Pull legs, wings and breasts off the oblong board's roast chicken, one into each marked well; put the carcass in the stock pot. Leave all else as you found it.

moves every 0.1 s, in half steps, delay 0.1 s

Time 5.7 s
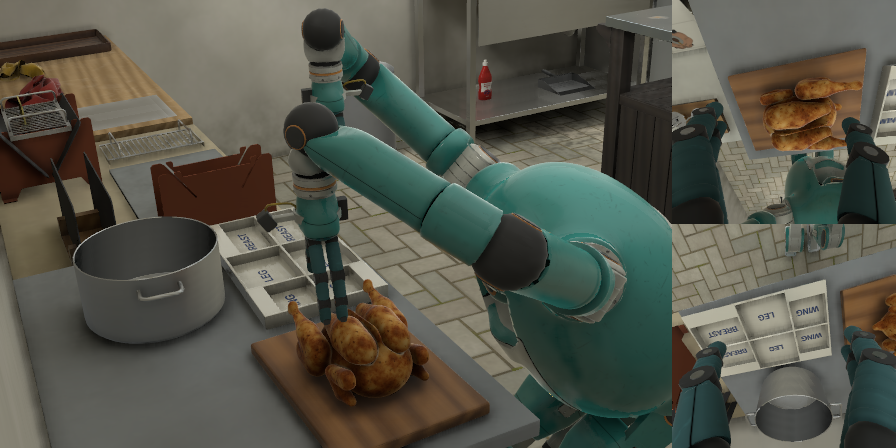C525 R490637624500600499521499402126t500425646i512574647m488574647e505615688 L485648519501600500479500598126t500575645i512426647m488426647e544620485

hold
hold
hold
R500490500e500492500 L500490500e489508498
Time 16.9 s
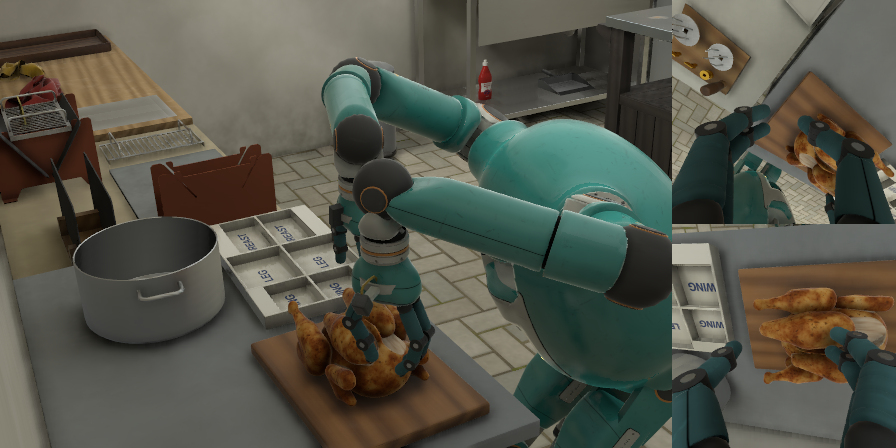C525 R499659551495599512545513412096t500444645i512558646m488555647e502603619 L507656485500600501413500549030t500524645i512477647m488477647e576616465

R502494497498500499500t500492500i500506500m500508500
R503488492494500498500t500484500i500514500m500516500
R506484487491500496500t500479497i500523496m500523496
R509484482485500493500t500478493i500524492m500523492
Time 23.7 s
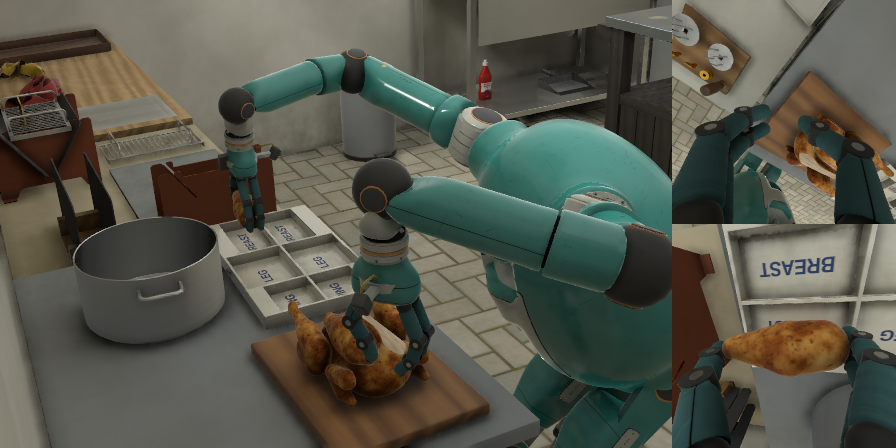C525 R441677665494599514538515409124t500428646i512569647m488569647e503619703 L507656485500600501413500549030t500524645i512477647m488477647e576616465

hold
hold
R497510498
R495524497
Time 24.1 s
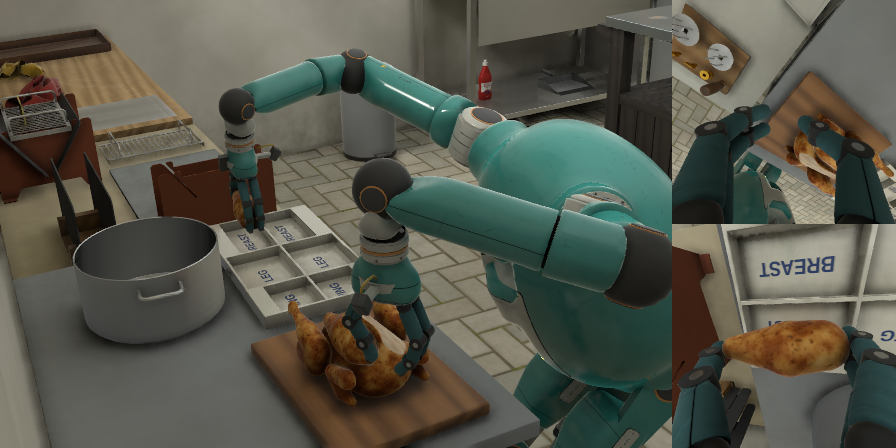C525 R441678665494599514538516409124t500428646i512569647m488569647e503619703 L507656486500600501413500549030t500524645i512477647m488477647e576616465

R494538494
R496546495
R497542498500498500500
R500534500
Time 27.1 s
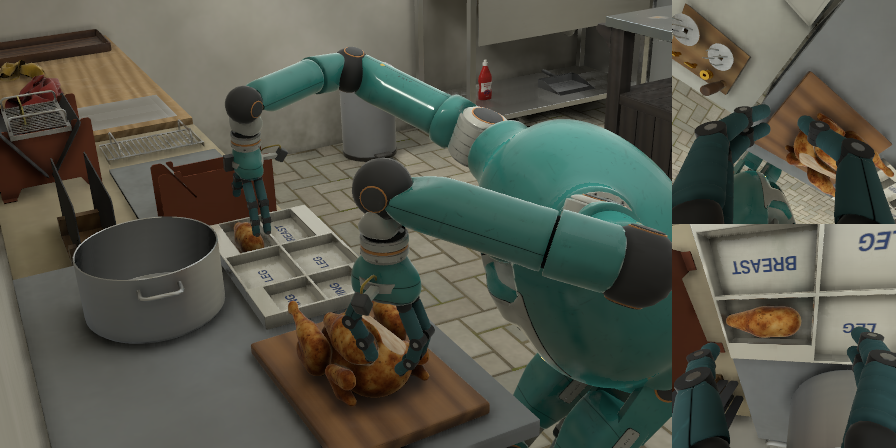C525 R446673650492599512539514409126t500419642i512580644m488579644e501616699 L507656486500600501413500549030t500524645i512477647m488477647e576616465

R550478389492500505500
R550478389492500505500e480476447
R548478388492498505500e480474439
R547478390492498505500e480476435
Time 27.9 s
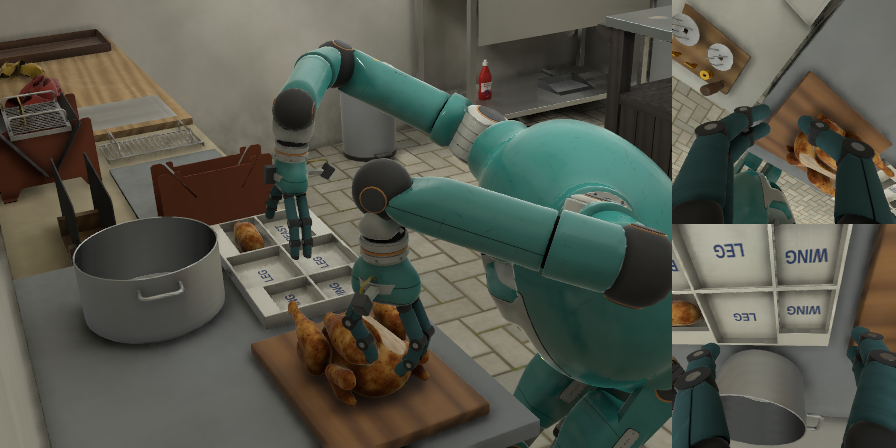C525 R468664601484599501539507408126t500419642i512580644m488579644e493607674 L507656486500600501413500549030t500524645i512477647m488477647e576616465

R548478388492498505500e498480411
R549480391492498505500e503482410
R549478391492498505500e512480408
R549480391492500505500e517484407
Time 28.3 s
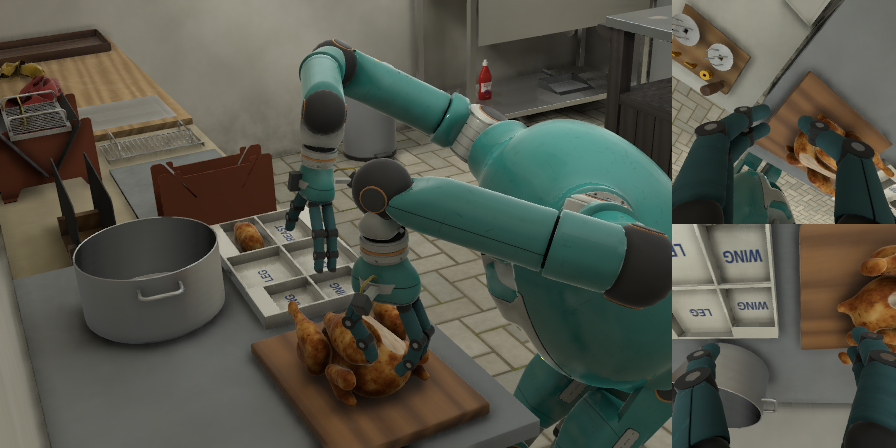C525 R480659576481598496540504408126t500419642i512580644m488579644e493602654 L507656485500600501413500549030t500524645i512477647m488477647e576616465

R548478388492500505500e524486404
R548478388491498506500e530488405
R548480393491498506500e535492408
R544482398492498505500e538498411
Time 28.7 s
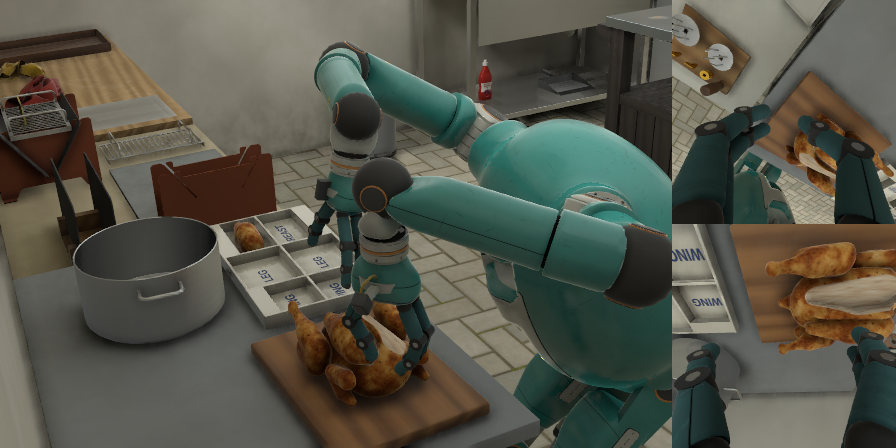C525 R489655555478597492540501408126t500419642i512580644m488579644e499599632 L507656485500600501413500549030t500524645i512477647m488477647e576616465

R536490414495498504500e537502424
R523500439495498504500
R509508463
R501510484497500501500
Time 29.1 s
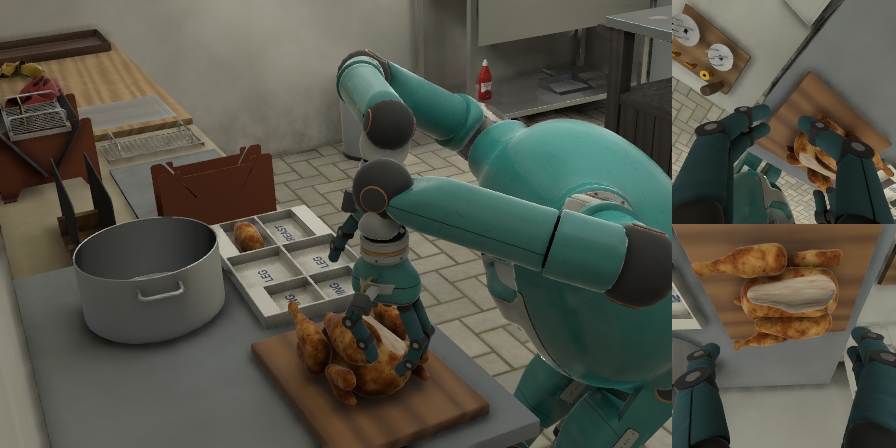C525 R499652535475596488541499409126t500419642i512580644m488579644e506599616 L507656485500600501413500549030t500524645i512477647m488477647e576616465

R498510496
hold
hold
hold
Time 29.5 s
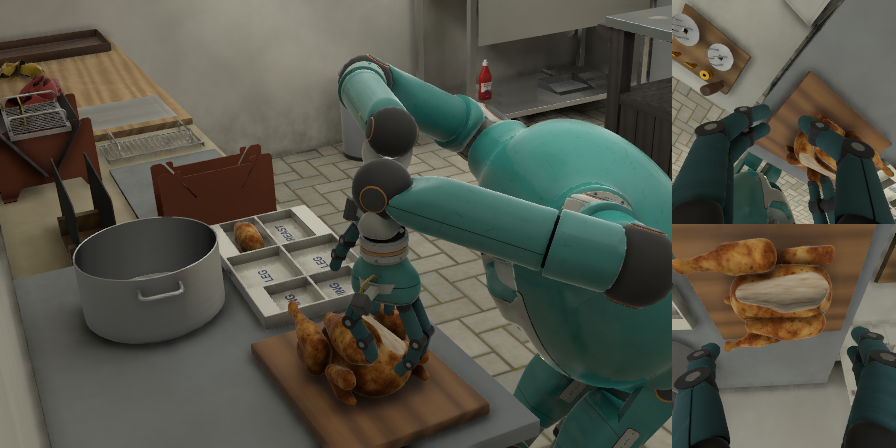C525 R499654531475596486541498409126t500419642i512580644m488579644e507600614 L507656486500600501413500549030t500524645i512477647m488477647e576616465

R497520498t500493495i500507495m500508495
R493542496
R488558492t500494496i500506496
R484564492e488528492
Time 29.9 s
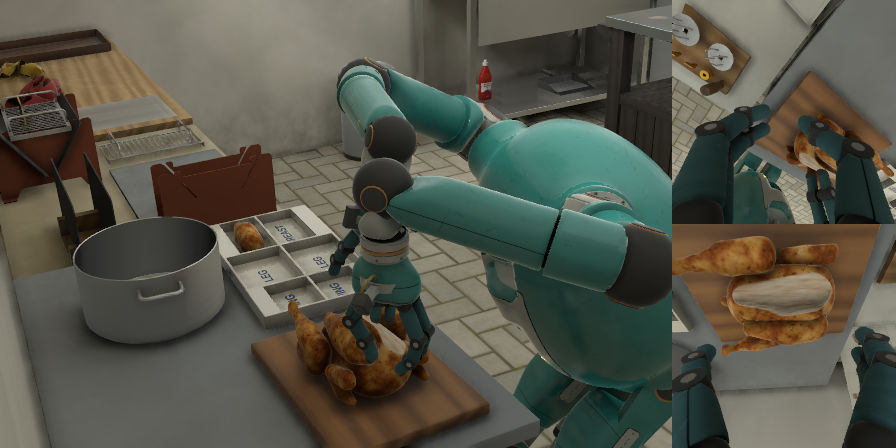C525 R498658531475596486541497409126t500414639i512584640m488584640e505603614 L507656486500600501413500549030t500524645i512477647m488477647e576616465

R484564492e491526492
R485554493
R492536495
R495520497499500502500
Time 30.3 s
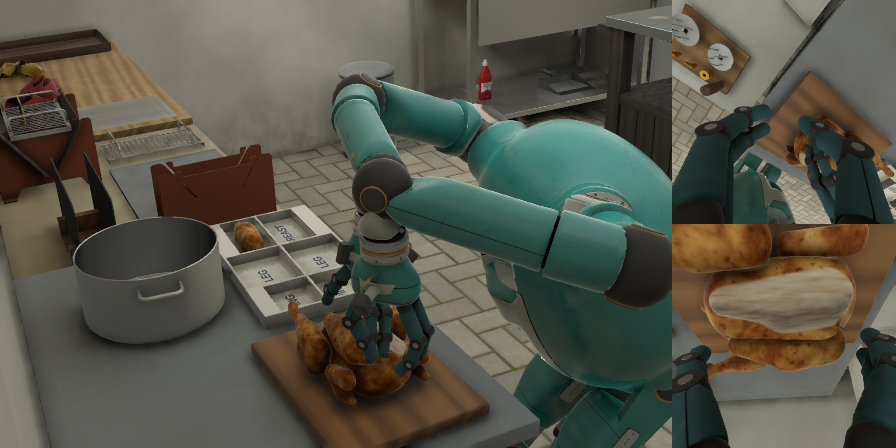C525 R495670529475596486541498409126t500412637i512586639m488587639e503609612 L507656485500600501413500549030t500524645i512477647m488477647e576616465

R496510500
hold
R500498500
hold
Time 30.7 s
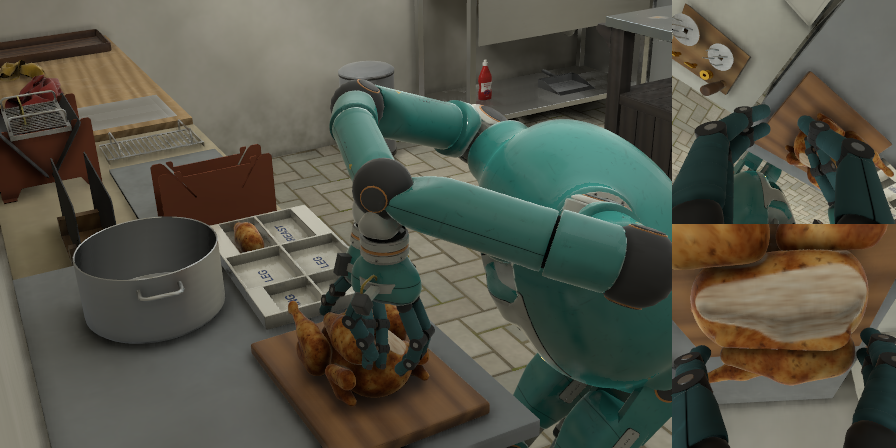C525 R494674529474596486541498409126t500412637i512586639m488587639e503610611 L507656485500600501413500549030t500524645i512477647m488477647e576616465

hold
R500500500
Rt500509506i500492506m500491506
R500496500t500512508i500488508m500487508
Rt500512507i500487507m500487507
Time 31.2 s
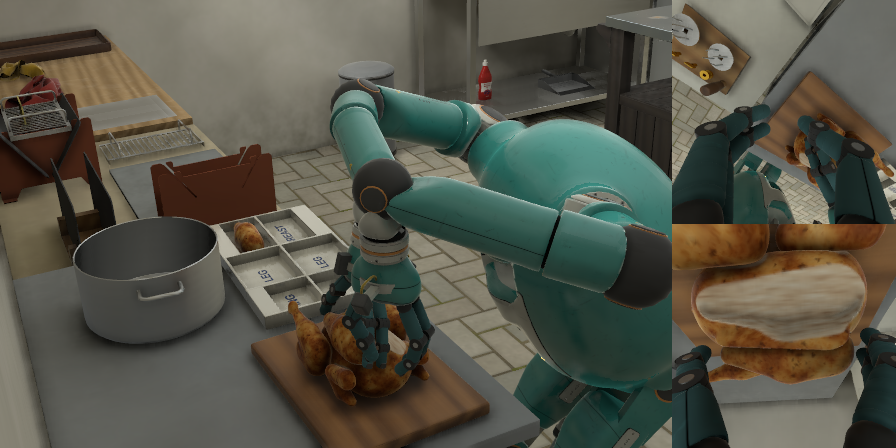C525 R494674529474595486541497409126t500414639i512585640m488586640e503610611 L507656485500600501413500549030t500524645i512477647m488477647e576616465

Rt500511503i500484503m500487503
Rt500509501i500488501m500488501
Rt500501500i500497502m500495502
Rt500515506i500488506m500486506
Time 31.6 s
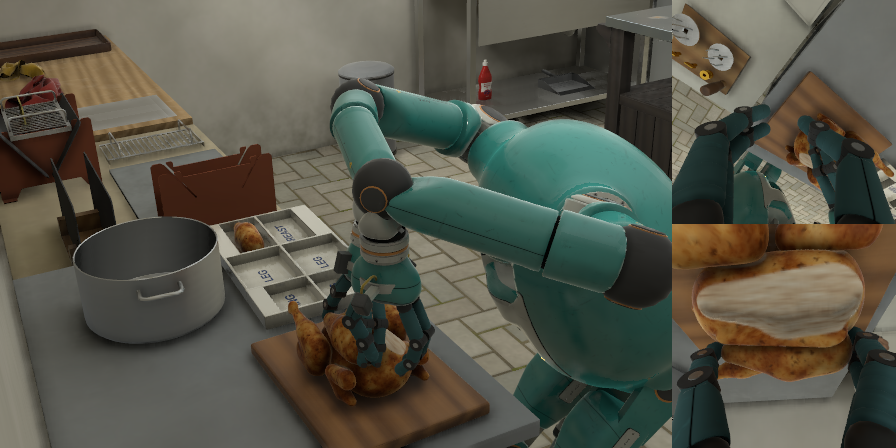C525 R494674529474596485541497409126t500424644i512573645m488572645e503610611 L507656485500600501413500549030t500524645i512477647m488477647e576616465

Rt500529507i500476507m500475507
Rt500534507i500472506m500471506
Rt500538507i500469505m500469504
R498500499506498502500i500470504m500469503
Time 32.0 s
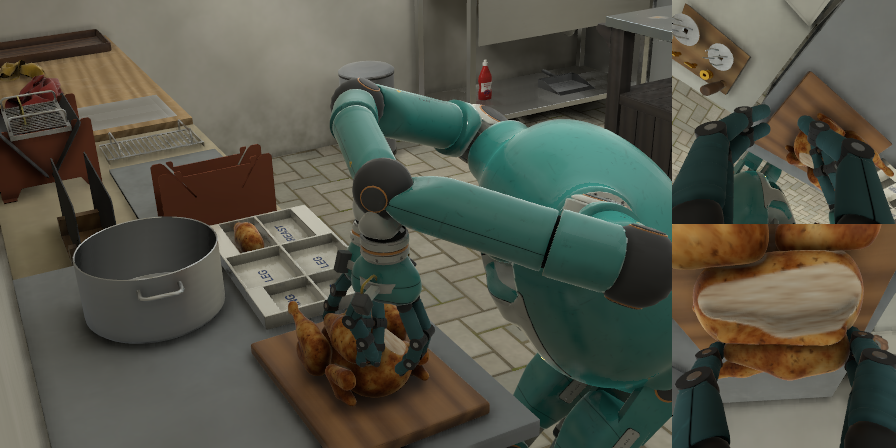C525 R494673529474595485541497409126t500426645i512571647m488571647e503610611 L507656486500600501413500549030t500524645i512477647m488477647e576616465

R497500501509498504500t500537506
R499498502511500505500i500470503
R499496502513500506500
R499496502515500507500
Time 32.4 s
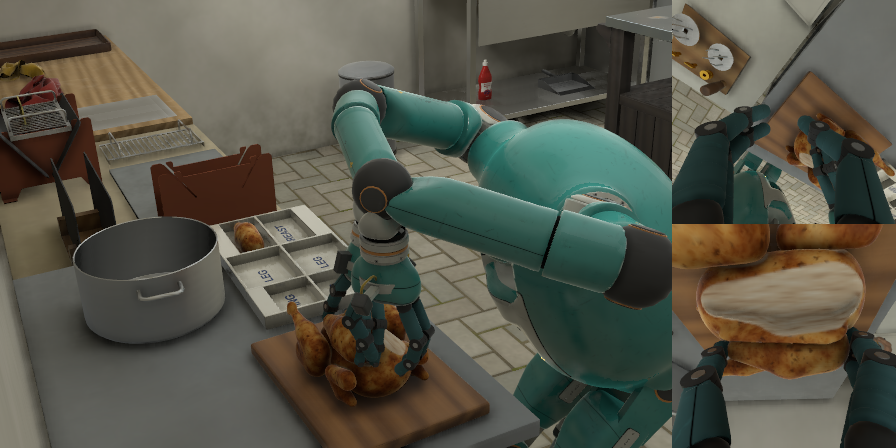C525 R494673529473596489541501409121t500430647i512570647m488567647e504610610 L506656486500600501413500549030t500524645i512477647m488477647e576616465

R498494503512500508500t500533504i500468504m500471503
R498494503510500506500
R497494505
R502496501
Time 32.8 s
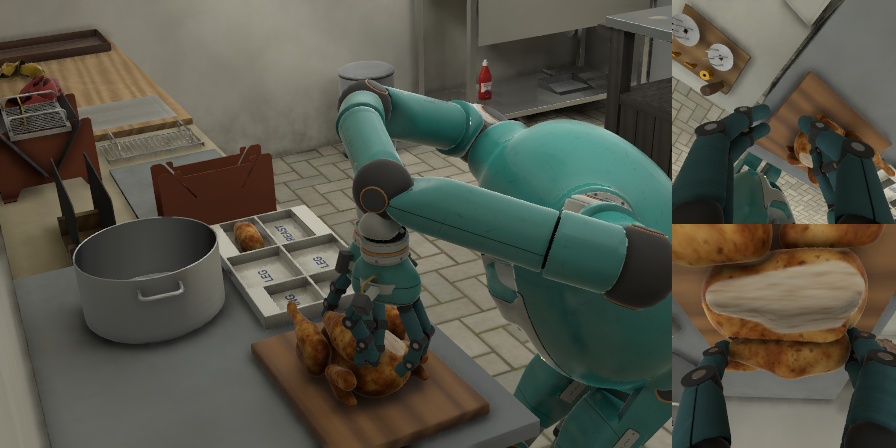C525 R494672529471595493541506409121t500431648i512570646m488567647e506610607 L507656485500600501413500549030t500524645i512477647m488477647e576616465

R502496501505498503500
R501496503505498503500
R499496502
R499496502
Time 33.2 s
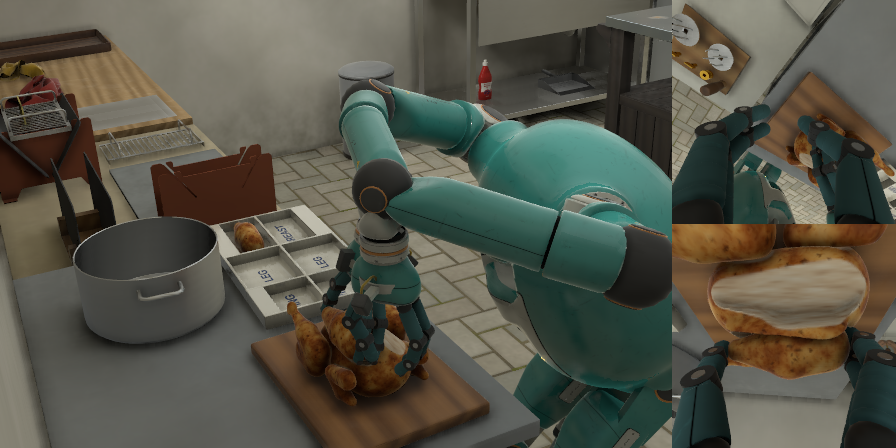C525 R494671529469595495541509409121t500430647i512570646m488567647e507609606 L507656485500600501413500549030t500524645i512477647m488477647e576616465

R500498500502500501500
hold
hold
hold
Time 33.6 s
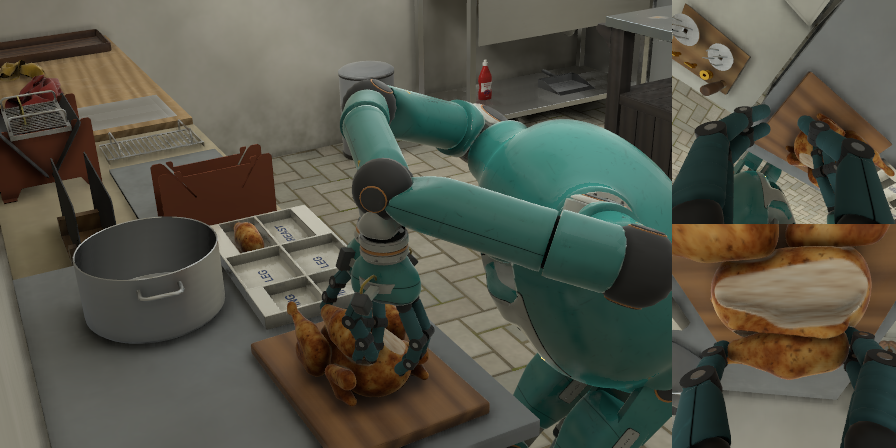C525 R494671529469595497541510410121t500430647i512569646m488566647e508609606 L507656486500600501413500549030t500524645i512477647m488477647e576616465

R500486500
R500470500
R497452505498504499500t500533505i500469505
R493442515497510498500e507468514 L501500503500498500500
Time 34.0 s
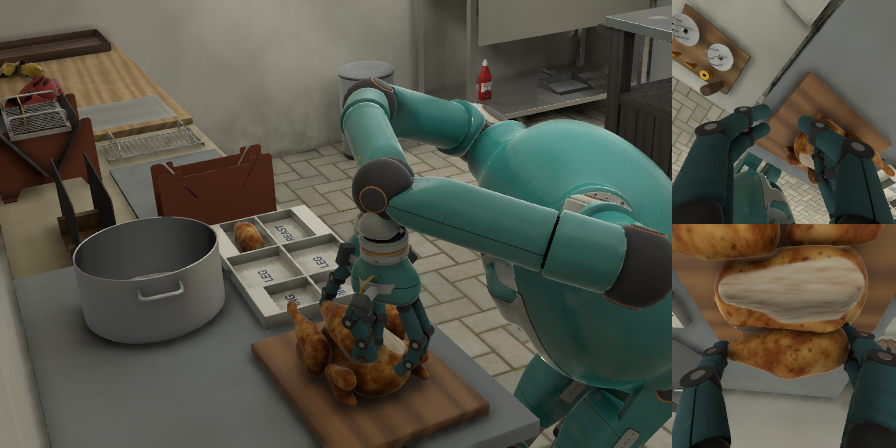C525 R493668529469595497541511410121t500430647i512569646m488566647e508608606 L506656485500600501413500549030t500524645i512477647m488477647e576616465

R489454536494522494500 L499498513500492500500
R487474558489536491500 L498496529500482500500
R481494578486548489500 L493494552500468500500
R479504589487554487500e461486587 L491490573500456500500
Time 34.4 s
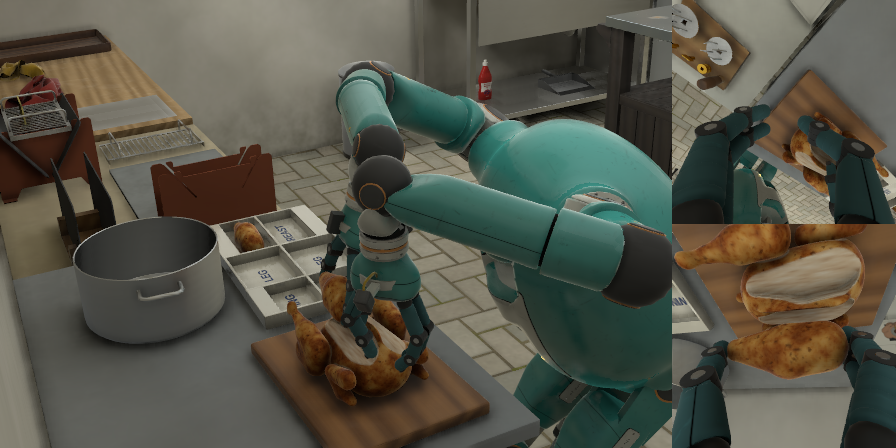C525 R491659536472596497526505404121t500429647i512568647m488566647e506602613 L506656488500600501410500543030t500524645i512477647m488477647e575616465

R479510591488556485500e466488590 L490488586500448500500
R481510592488558485500e470492590 L489488591500444500500
R482510591490558486500e476494589 L491488592501442498500
R481512592493558486500e481498588 L491488592501442498500
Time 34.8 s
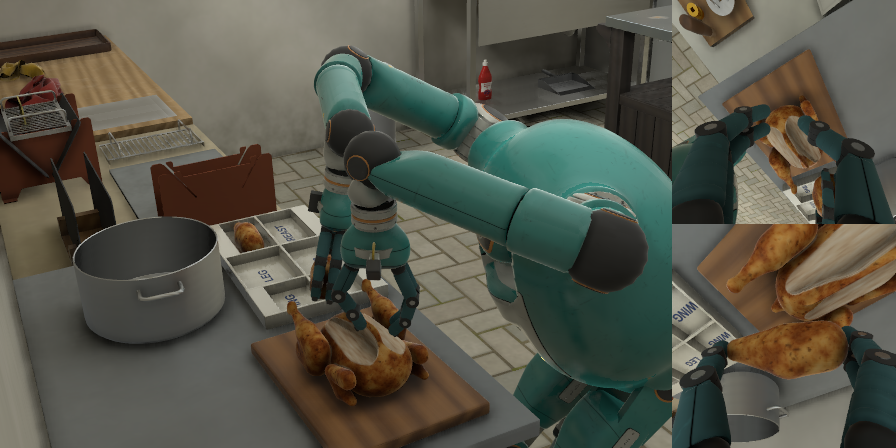C525 R487660553480598497490495401121t500429647i512568647m488566647e498600633 L504653503500600500401500512030t500524645i512477647m488477647e567612469

R479510591493558486500e487500587 L490492586500444500500
R481510592493558486500e491502587 L492496576500450500500
R482508591494558487500e497502586 L495502556502462501500
R480510590497558486500e502506582 L496510536502476501500
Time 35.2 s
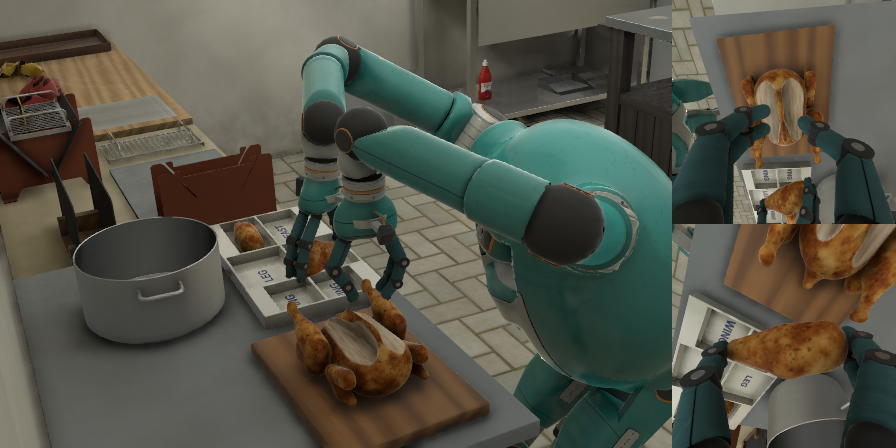C525 R482663576490599497443492418121t500429647i512568647m488566647e495600652 L502651525500600499406500466030t500524645i512477647m488477647e556606475

R480512590500558486500e507508578 L499514516
R479510591500558486500t500532505i500469504e510510578 L500512504
R481508592501558487500e513508575 L500506500
R482510591501556487500e517508570
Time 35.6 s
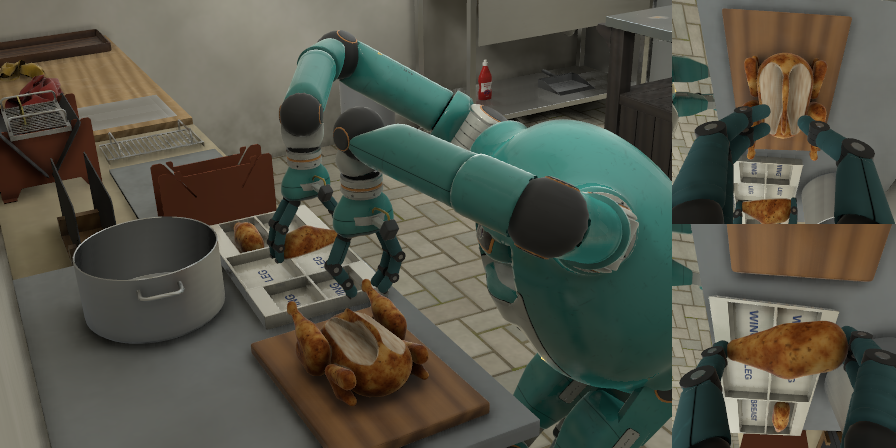C525 R478665596500600497413499451121t500429647i512568647m488566647e495601670 L501654530500600500410500456030t500524645i512477647m488477647e554605477

R480510590504558486500
R480510590506558487500
R480510590506556487500
R479510591509556487500
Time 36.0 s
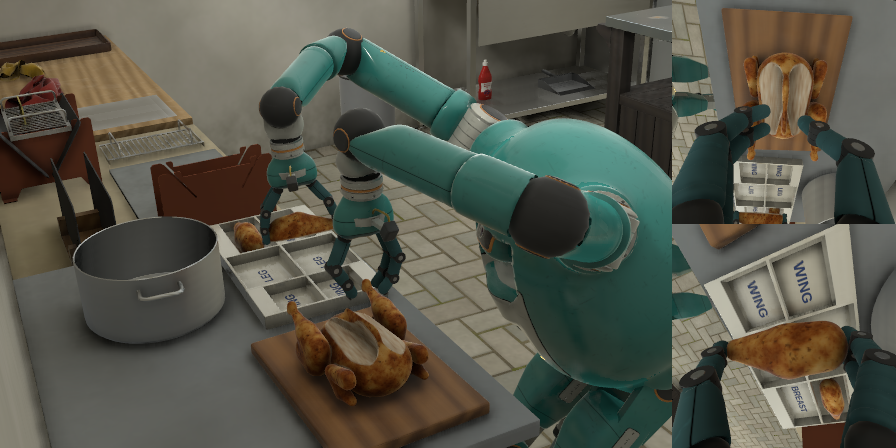C525 R474667614508600498401508488121t500429647i512568647m488566647e499604686 L501654530500600500410500457030t500524645i512477647m488477647e554605477

R480510590509556487500e523510546
R482510591511558486500e523508541
R480508590513558487500e521512537 L500500500500498500500
R481510592513556487500e519514534
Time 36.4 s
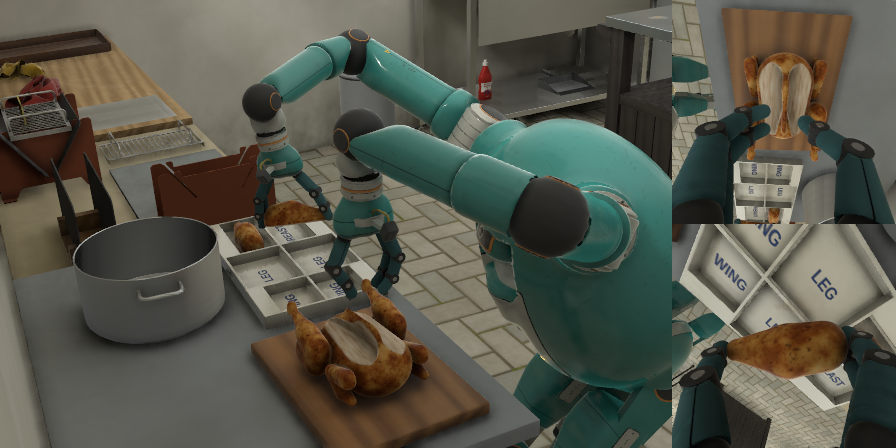C525 R469670636519598497409518537121t500429647i512568647m488566647e504607696 L501654530500600500410500457030t500524645i512477647m488477647e554605477

R481512592515556488500
R480510590516554486500
R480512587518552488500
R482512579516548489500
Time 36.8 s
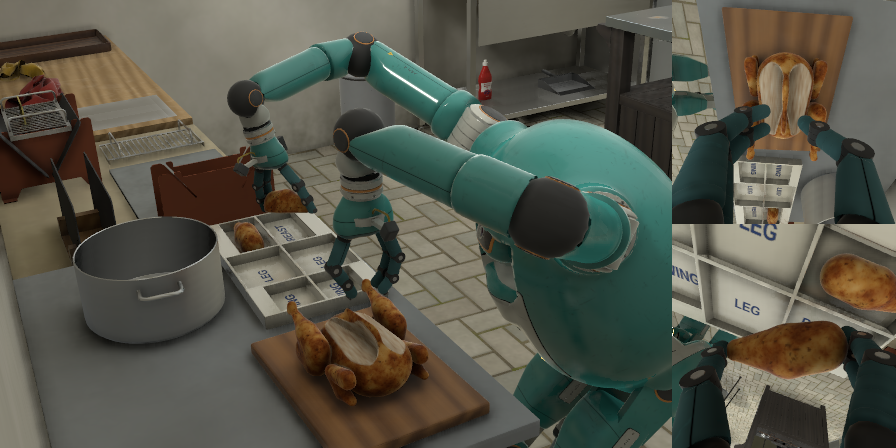C525 R465672654526596498431521570121t500429647i512568647m488566647e507611703 L501654530500600500410500456030t500524645i512477647m488477647e554605477

R488516559513536491500
R492520538509524494500
R495518518507510497500
R500512504503502499500e498496496
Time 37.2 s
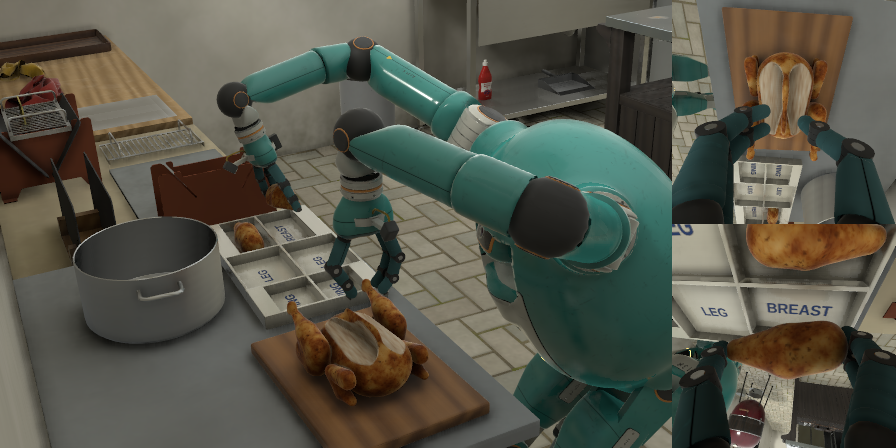C525 R462676670534594497461517590121t500429647i512568647m488566647e508614706 L501654530500600500410500456030t500524645i512477647m488477647e554605477

R500506500
hold
hold
hold
